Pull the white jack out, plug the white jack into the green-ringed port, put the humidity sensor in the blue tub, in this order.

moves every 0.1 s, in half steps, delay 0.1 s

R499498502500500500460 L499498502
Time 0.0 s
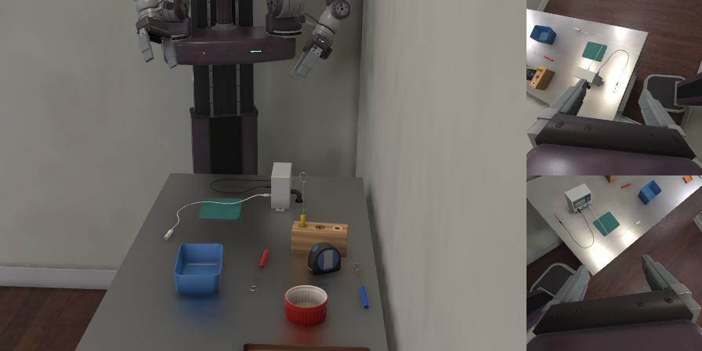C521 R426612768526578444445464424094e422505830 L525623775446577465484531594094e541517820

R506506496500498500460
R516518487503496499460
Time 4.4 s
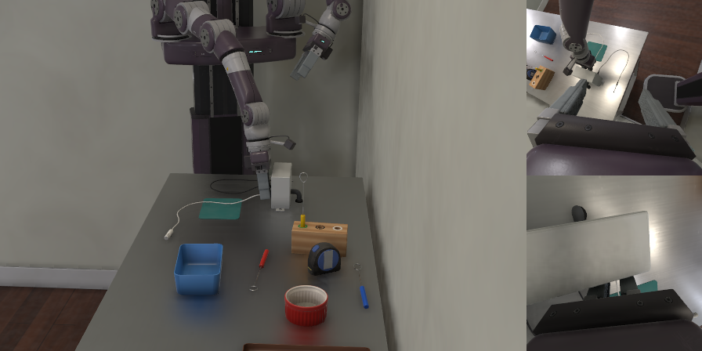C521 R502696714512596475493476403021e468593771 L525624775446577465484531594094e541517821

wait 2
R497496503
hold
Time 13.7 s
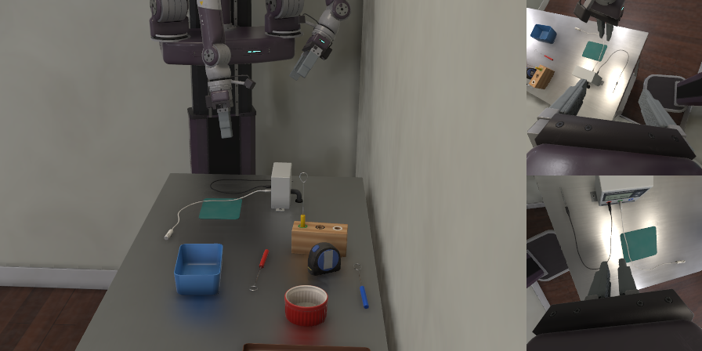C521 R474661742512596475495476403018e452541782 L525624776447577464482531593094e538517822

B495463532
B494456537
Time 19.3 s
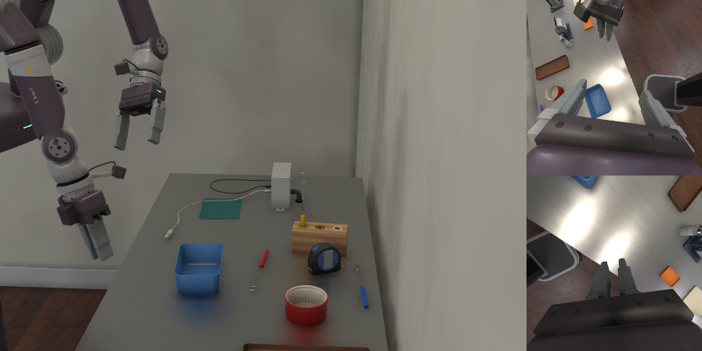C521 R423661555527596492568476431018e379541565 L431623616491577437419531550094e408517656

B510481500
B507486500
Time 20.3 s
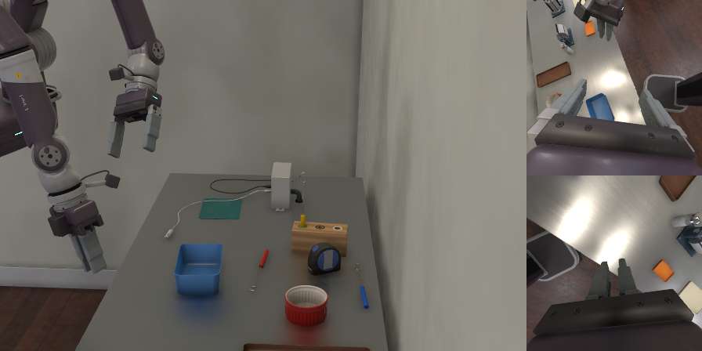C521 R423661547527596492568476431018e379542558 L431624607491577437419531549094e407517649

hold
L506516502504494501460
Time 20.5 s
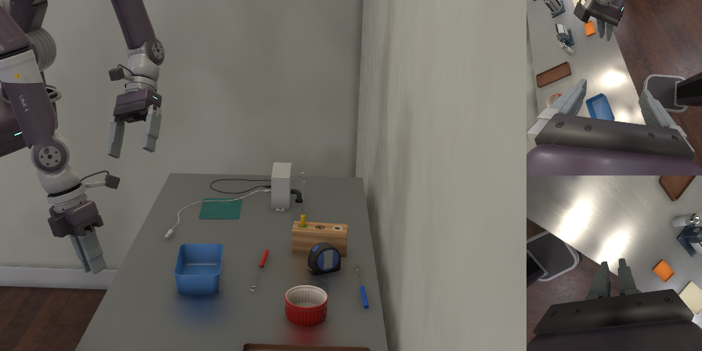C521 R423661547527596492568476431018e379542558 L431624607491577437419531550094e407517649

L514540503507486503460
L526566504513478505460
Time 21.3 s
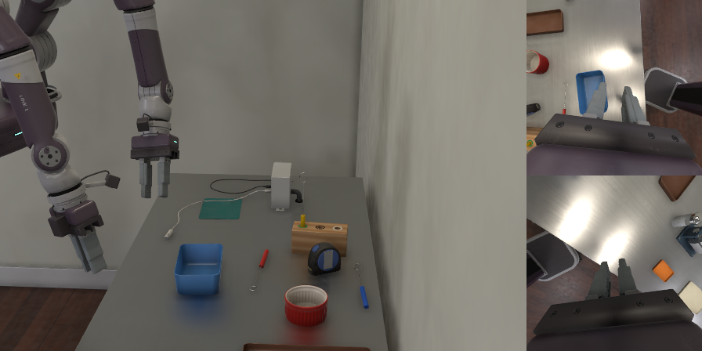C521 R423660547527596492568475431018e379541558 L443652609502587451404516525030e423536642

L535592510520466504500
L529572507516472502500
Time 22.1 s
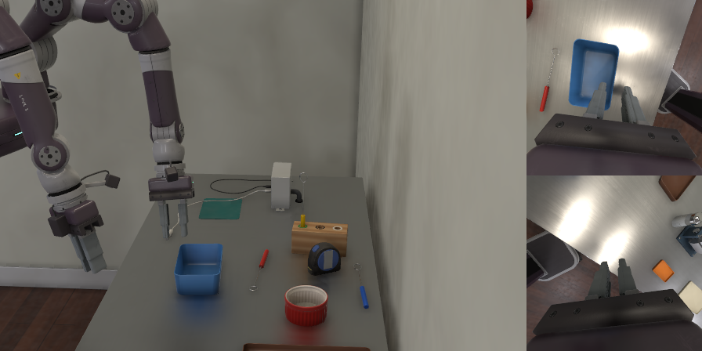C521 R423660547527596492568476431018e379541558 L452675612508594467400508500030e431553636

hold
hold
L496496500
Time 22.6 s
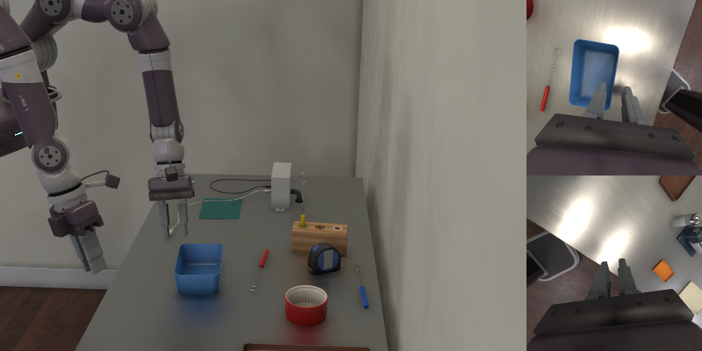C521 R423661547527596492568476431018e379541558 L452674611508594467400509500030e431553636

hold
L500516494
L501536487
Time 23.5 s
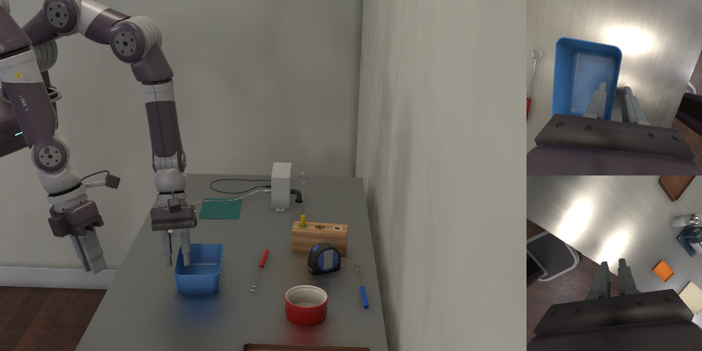C521 R423661547527596492568476431018e379541558 L454691606508594468400509500030e433570631

hold
hold
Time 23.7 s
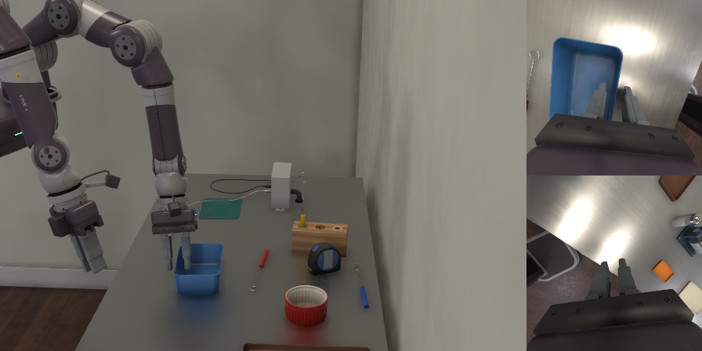C521 R423660547527596492568476431018e379541558 L454692606509594468400509500030e433571631

L497498501500500500470
hold
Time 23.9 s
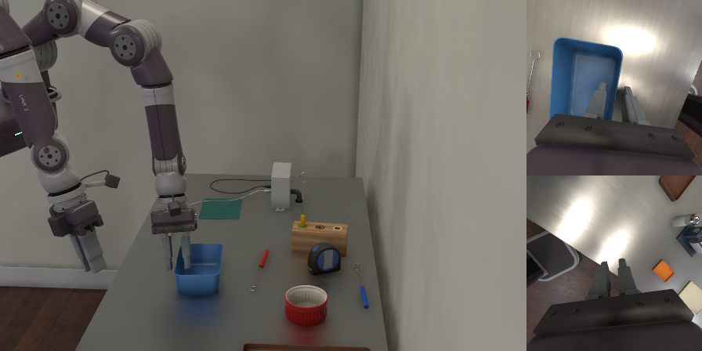C521 R423660547527596492568476431018e379541558 L454692606509594468400509500030e433571631

hold
L498502499
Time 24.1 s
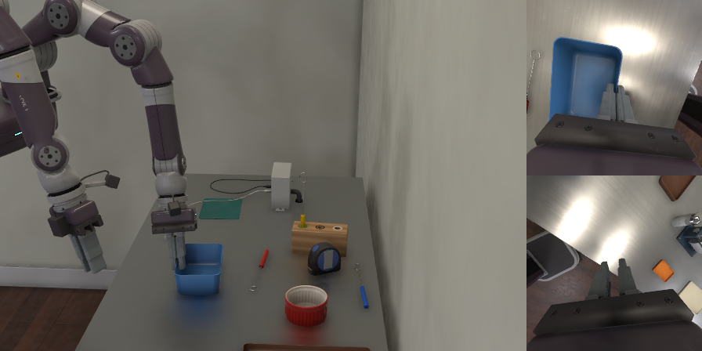C521 R423660547527596492568476431018e379541558 L454691606509594468400509500003e433570631

hold
hold
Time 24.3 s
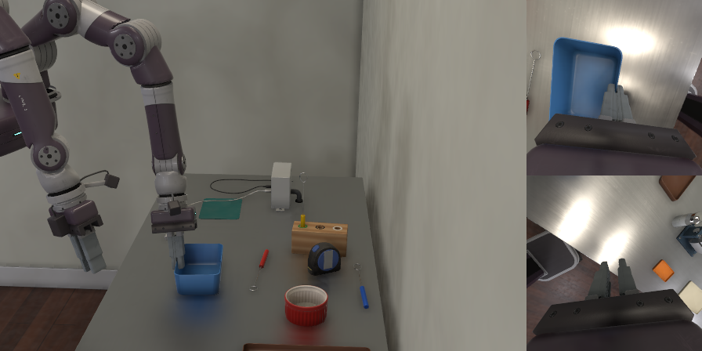C521 R423660547527596492568476431018e379541558 L454691606509594468400509500002e433570631

L499502502
L503502510
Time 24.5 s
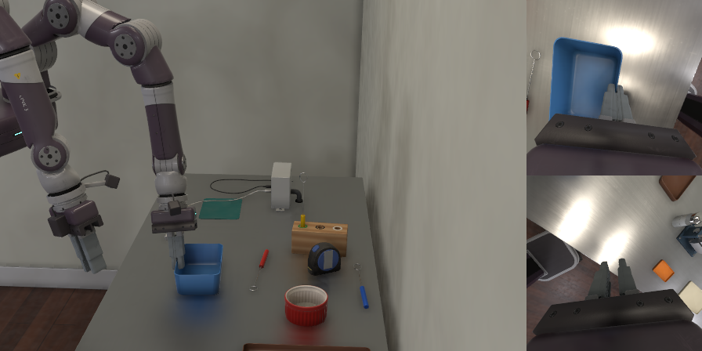C521 R423661547527596492568476431018e379542558 L454691606508594468400509500002e433570631

L504502521
L508502533
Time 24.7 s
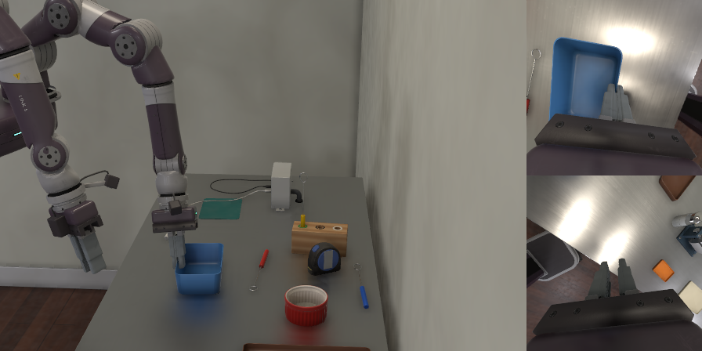C521 R423661546527596492568476431018e379542558 L454691607508594468400509500002e433570631

L510502539
L509502536
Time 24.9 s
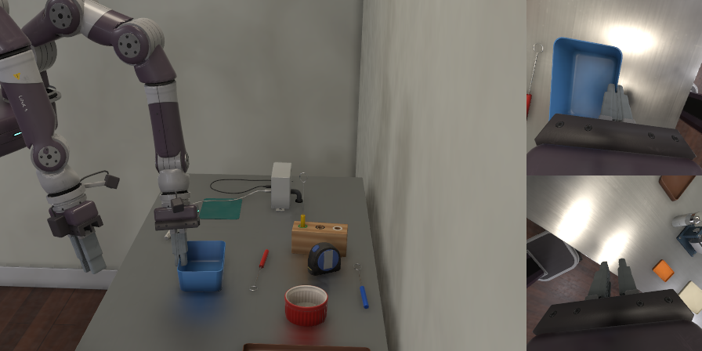C521 R423661546527596492568476431018e379541558 L456691611509594468400509500002e434570634

L505502530
L501502518
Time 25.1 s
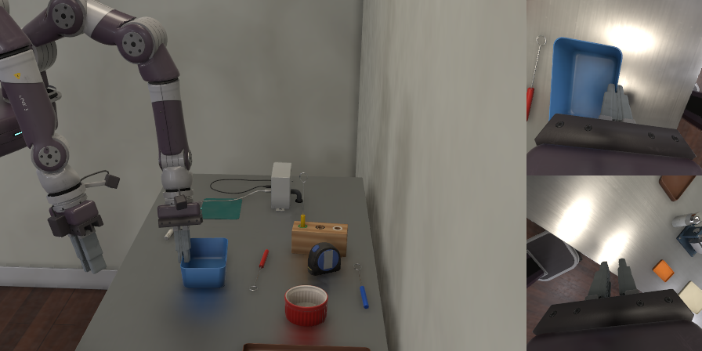C521 R423661547527596492568476431018e379541558 L457691614509594468400509500002e435570637

hold
hold
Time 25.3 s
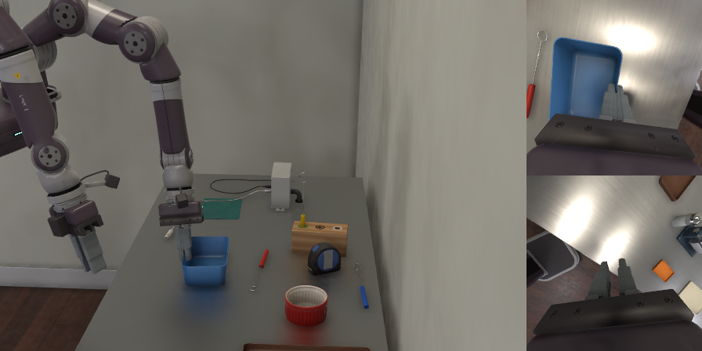C521 R423660547527596492568476431018e379541558 L457691615509594468400509500002e436570638

L498498499
hold
hold
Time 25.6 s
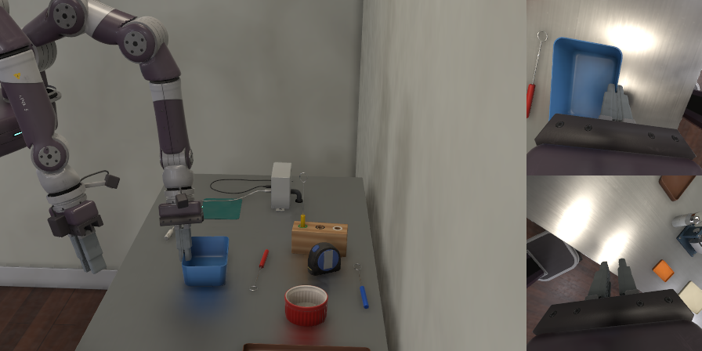C521 R423661547527596492568476431018e379541558 L457691615509594468400509500002e436570638

hold
L497498501500500500524
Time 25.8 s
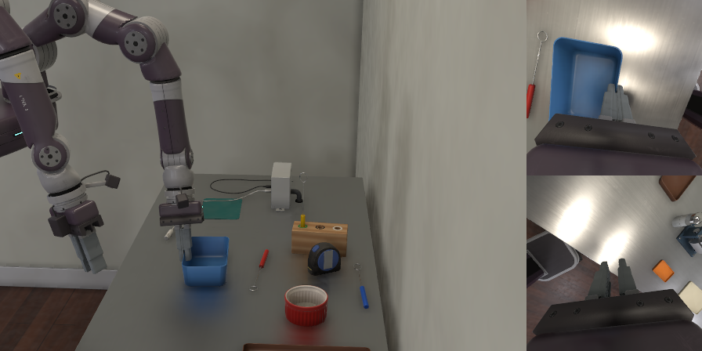C521 R423661547527596492568476431018e379541558 L457691615508594468400509500002e436570638

hold
hold
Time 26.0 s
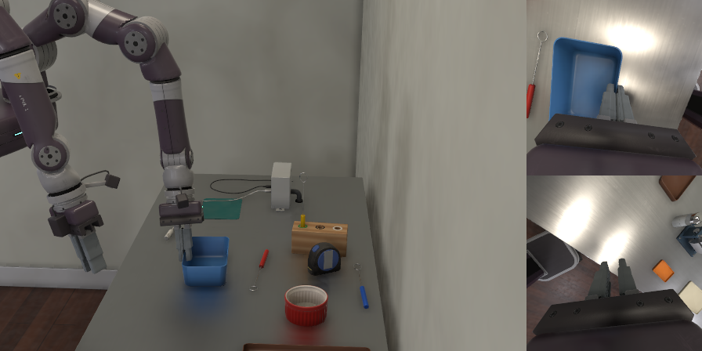C521 R423660547527596492568476431018e379541558 L457691615508594468400509500020e436570638

hold
hold
L496484505
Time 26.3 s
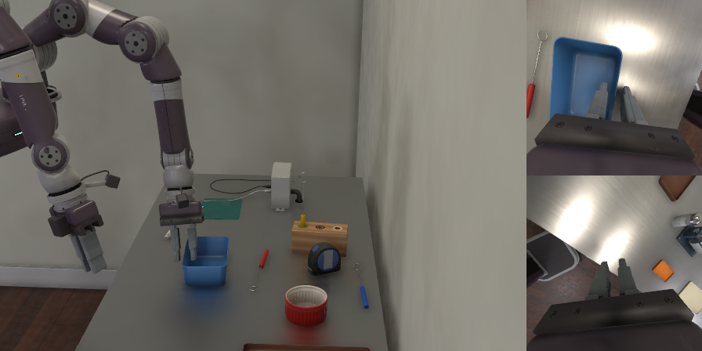C521 R423660547527596492568476431018e379541558 L457691615508594468400509500026e436570638

L495466513
L492444525
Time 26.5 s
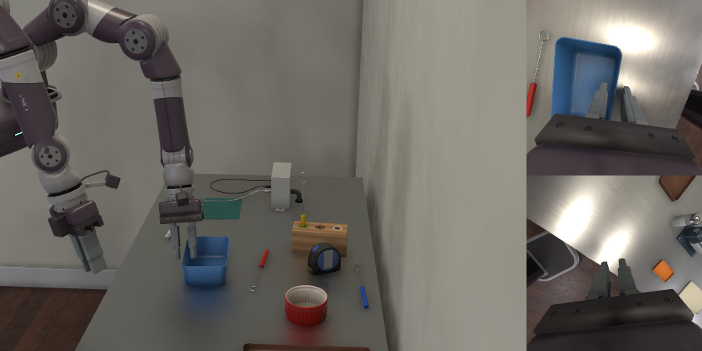C521 R423661547527596492568476431018e379541558 L457689616508594468400509500026e436569639

L488430536
L481444559498504499500
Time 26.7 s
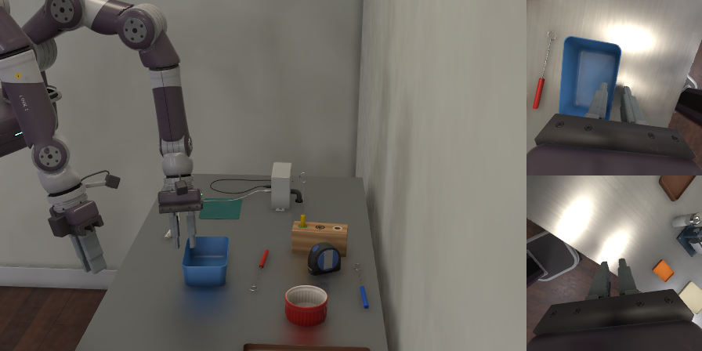C521 R423661547527596492568476431018e379541558 L456683619509594468400509500026e435564641

L472472581496508499500
L467498597496512499500
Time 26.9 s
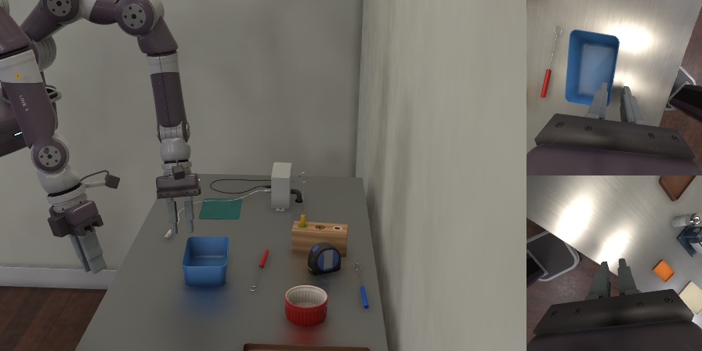C521 R423661547527596492568476431018e379541558 L454678626509594467400510501026e434557646

L465514602497514501500
L464524606497514501500
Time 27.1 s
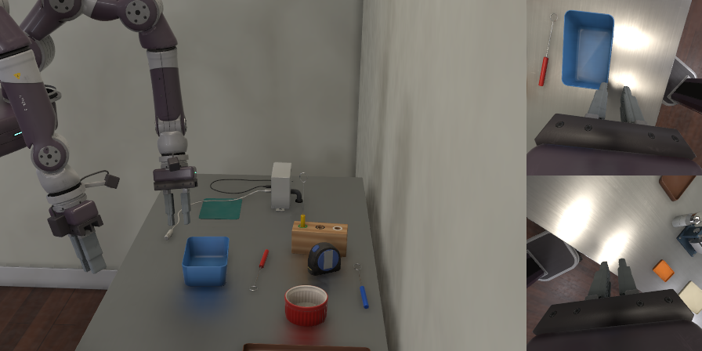C521 R423661547527596492568476431018e379541558 L451678637508593465401511506026e433556655

L464524604496512499500
L464524604496512499500
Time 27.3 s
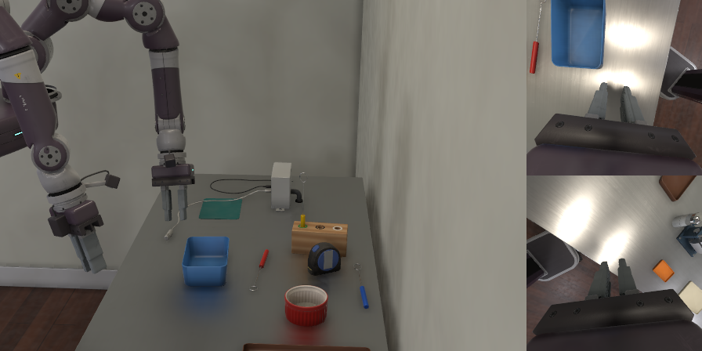C521 R423661547527596492568476431018e379541558 L448681648506593463401511510026e433559665

L465522602498514499500
L472518581498512499500
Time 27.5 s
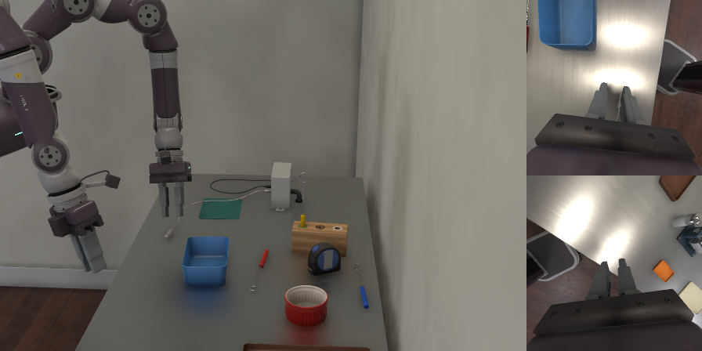C521 R423661547527596492568476431018e379541558 L443684662505592461402512516026e431563681

L479514558
L487508532500504500500
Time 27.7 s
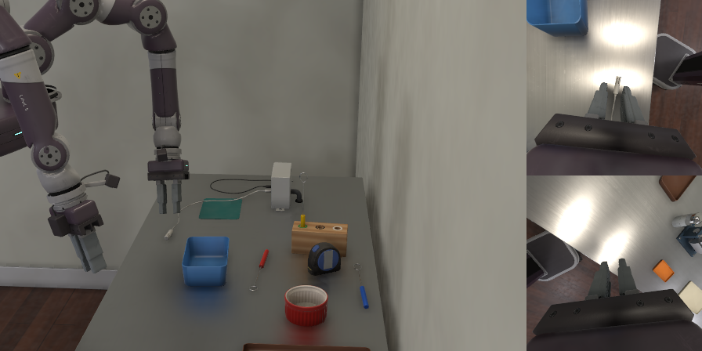C521 R423660547527596492568475431018e379541558 L442685668504592460402512518026e430564685

L494502510503502499500
hold
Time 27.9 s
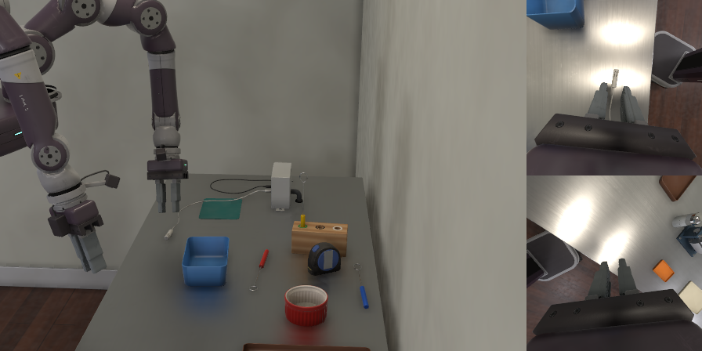C521 R423661547527596492568476431018e379542558 L441686670504592460403512519026e429565688

hold
hold
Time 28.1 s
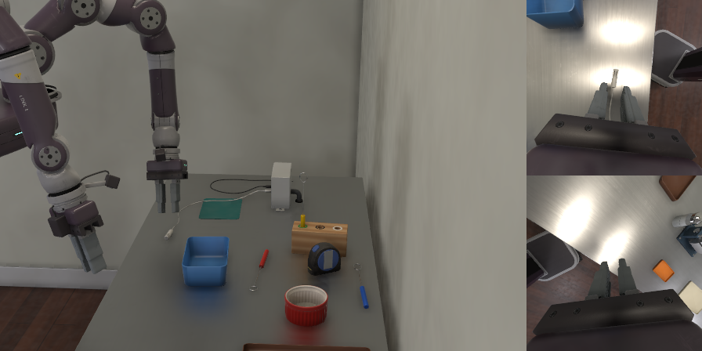C521 R423661547527596492568476431018e379542558 L441686670504592461403512519026e429565688

hold
L499516493
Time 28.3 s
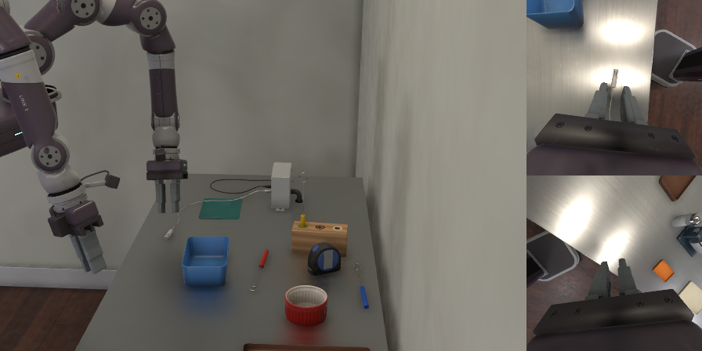C521 R423661547527596492568476431018e379542558 L441686670504592461403512519026e429565688

L498534484
L499540480500500500500
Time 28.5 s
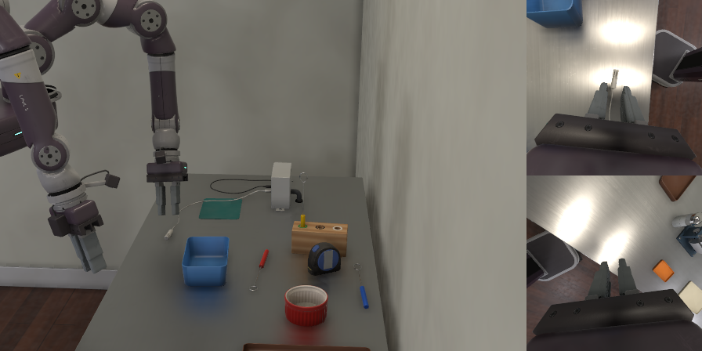C521 R423660547527596492568475431018e379541558 L441689669504592461403512519026e429566688

L499540480
L500534485500500500500
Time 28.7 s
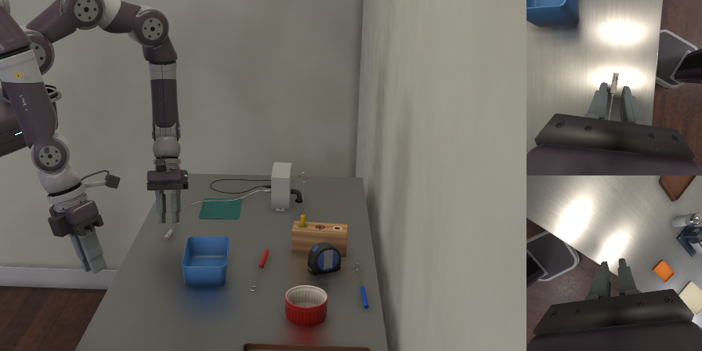C521 R423661547527596492568476431018e379542558 L441693667503592461403512519026e430571686

L498524488
L498512495
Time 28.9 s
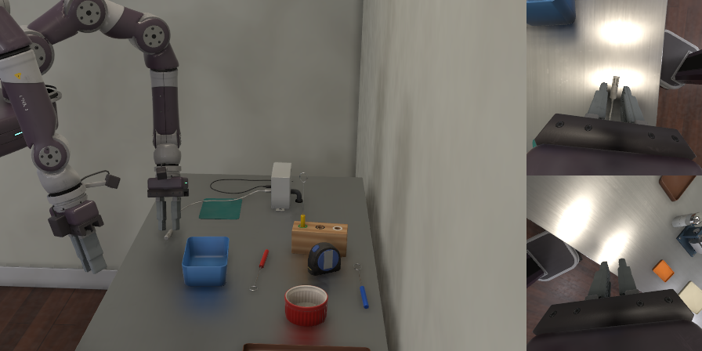C521 R423661547527596492568476431018e379542558 L441697666503592461403512519026e431575685

hold
hold
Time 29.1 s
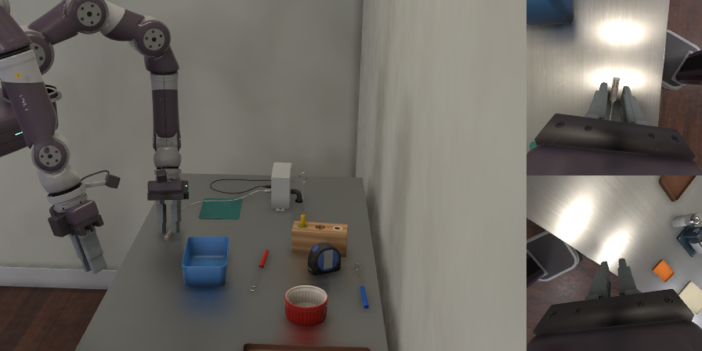C521 R423661547527596492568475431018e379541558 L441698665503592461403512519026e431577685

hold
L496498499500500500474
hold
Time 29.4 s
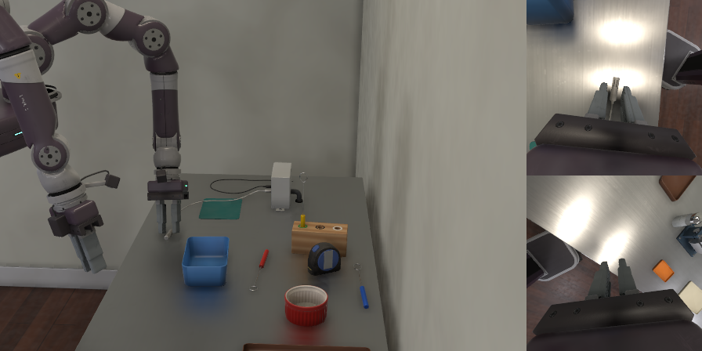C521 R423661547527596492568476431018e379542558 L441698665503592461403512519026e431577685

hold
L498496499
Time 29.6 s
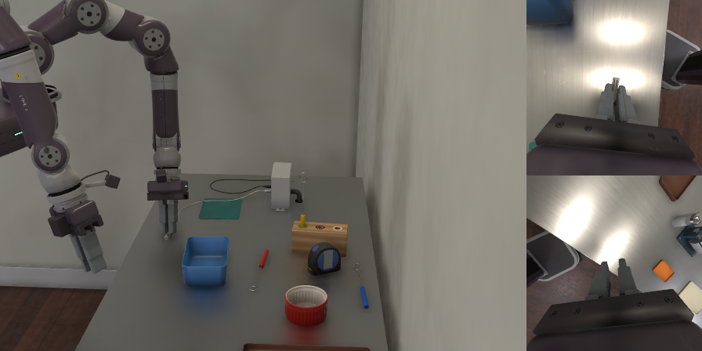C521 R423661547527596492568476431018e379542558 L441698665503592461403512519010e431577685

hold
L498498499
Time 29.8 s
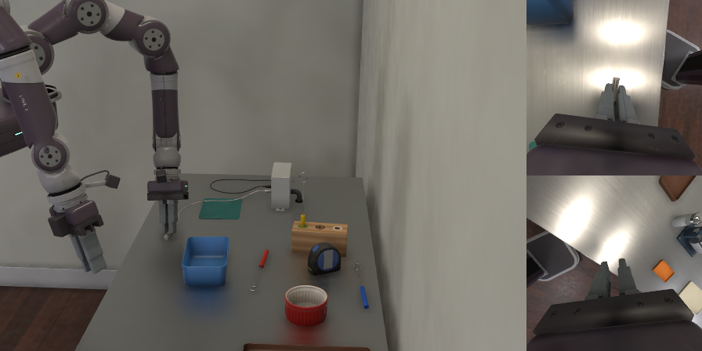C521 R423661547527596492568476431018e379542558 L441698665503592461403512519010e431577685

L499490497
L502474494
